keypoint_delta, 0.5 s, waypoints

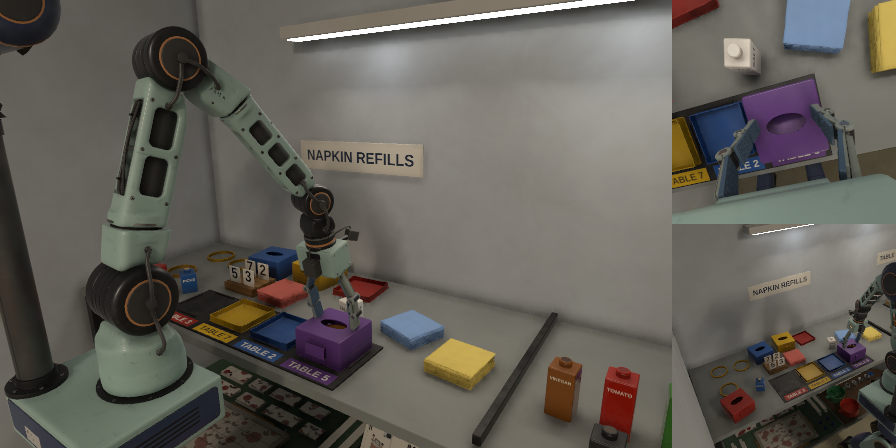R -18 471 950, 13 98 17, 80 0 -60, 90. Base. Camera 562, -1 27 96, 100 3 0

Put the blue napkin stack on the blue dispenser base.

R529479515471501522522501462 B500500500
